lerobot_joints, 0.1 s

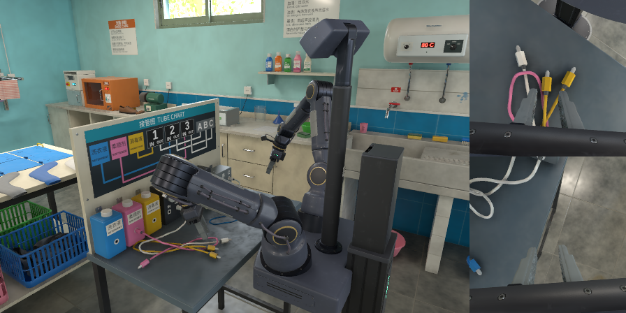R joints 10 15 -31 106 17 40 -76, 418 -427 115, 33 14 -94, 39 -92 0, 30. L joints 40 44 57 109 -41 73 -108, 364 168 73, -31 -19 -93, -51 86 0, 30. Torso joints 515. Base. Camera -293 976 691, 52 -80 -31, -84 -54 -1
{"right_j1.pos": 9.8, "right_j2.pos": 14.9, "right_j3.pos": -31.2, "right_j4.pos": 105.5, "right_j5.pos": 16.7, "right_j6.pos": 40.4, "right_j7.pos": -75.9, "right_grip.pos": 28, "left_j1.pos": 39.9, "left_j2.pos": 44.4, "left_j3.pos": 56.9, "left_j4.pos": 109.4, "left_j5.pos": -41.2, "left_j6.pos": 72.7, "left_j7.pos": -108.4, "left_grip.pos": 27, "t1.pos": 515.3, "forward.pos": 0.0, "left.pos": 0.0, "turn_left.pos": 0.0}

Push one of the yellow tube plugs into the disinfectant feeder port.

{"right_j1.pos": 9.8, "right_j2.pos": 14.9, "right_j3.pos": -31.2, "right_j4.pos": 105.5, "right_j5.pos": 16.7, "right_j6.pos": 40.4, "right_j7.pos": -75.9, "right_grip.pos": 28, "left_j1.pos": 39.1, "left_j2.pos": 44.9, "left_j3.pos": 54.6, "left_j4.pos": 116.5, "left_j5.pos": -44.7, "left_j6.pos": 65.4, "left_j7.pos": -103.1, "left_grip.pos": 19, "t1.pos": 515.3, "forward.pos": 0.0, "left.pos": 0.0, "turn_left.pos": 0.0}
